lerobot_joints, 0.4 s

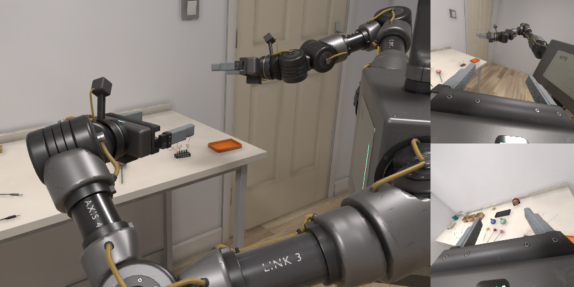R joints 36 112 -47 138 1 -46 -56, 479 -536 306, 96 -24 -15, -27 -92 -28, 92. L joints 71 28 -42 92 -62 45 -118, 495 32 323, -37 -93 -7, -93 38 -2, 110. Torso joints 616. Camera 244 849 608, 17 -92 -35, -98 -19 2
{"right_j1.pos": 35.9, "right_j2.pos": 112.3, "right_j3.pos": -46.7, "right_j4.pos": 138.4, "right_j5.pos": 0.8, "right_j6.pos": -46.3, "right_j7.pos": -56.3, "right_grip.pos": 84, "left_j1.pos": 71.0, "left_j2.pos": 27.7, "left_j3.pos": -41.6, "left_j4.pos": 92.1, "left_j5.pos": -62.3, "left_j6.pos": 45.3, "left_j7.pos": -117.8, "left_grip.pos": 100, "t1.pos": 616.2}

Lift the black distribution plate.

{"right_j1.pos": 31.4, "right_j2.pos": 99.0, "right_j3.pos": -44.6, "right_j4.pos": 128.5, "right_j5.pos": -7.8, "right_j6.pos": -48.2, "right_j7.pos": -57.1, "right_grip.pos": 84, "left_j1.pos": 71.0, "left_j2.pos": 27.7, "left_j3.pos": -41.6, "left_j4.pos": 92.0, "left_j5.pos": -62.3, "left_j6.pos": 45.4, "left_j7.pos": -117.9, "left_grip.pos": 100, "t1.pos": 616.3}
